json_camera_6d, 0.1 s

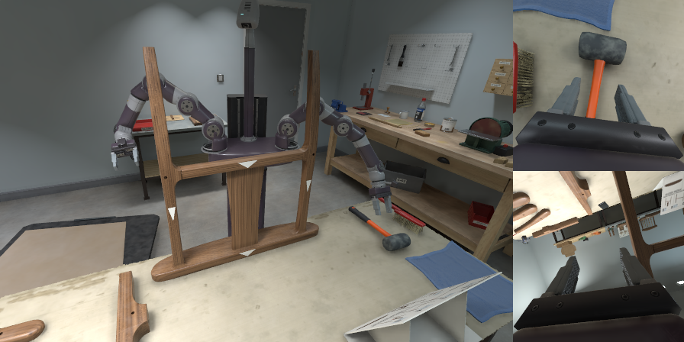R -537 -28 1093, 37 71 -60, 93 -25 27, 70. L 630 201 1313, 16 99 -6, -94 13 -32, 60. Base. Camera 1588, 3 -90 -43
{"right": {"position": [-0.537, -0.028, 1.093], "rotation": [-0.045, 0.660, 0.749, 0.929, -0.248, 0.274], "gripper": 0.070}, "left": {"position": [0.630, 0.201, 1.313], "rotation": [0.310, -0.111, -0.944, -0.938, 0.129, -0.323], "gripper": 0.060}, "base": [0.000, 0.000, 0.000]}

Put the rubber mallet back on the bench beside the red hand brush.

{"right": {"position": [-0.537, -0.028, 1.093], "rotation": [-0.044, 0.661, 0.749, 0.929, -0.249, 0.275], "gripper": 0.070}, "left": {"position": [0.627, 0.186, 1.313], "rotation": [0.312, -0.104, -0.944, -0.939, 0.119, -0.323], "gripper": 0.060}, "base": [0.000, 0.000, 0.000]}
